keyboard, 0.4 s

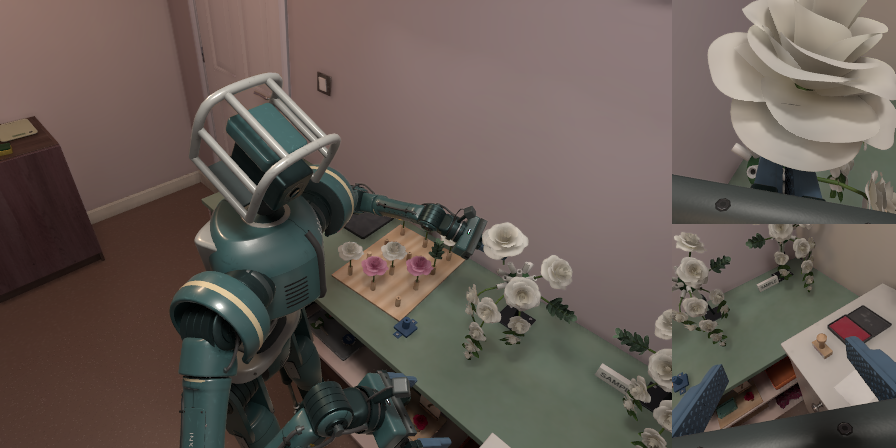R 170 734 418, 81 51 28, 33 0 -94, 110. L 461 787 895, 88 25 -40, -48 40 -78, 4. Base. Camera 1147, 1 61 79, 100 -2 0

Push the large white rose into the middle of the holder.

L> d11 f3 s6 x4
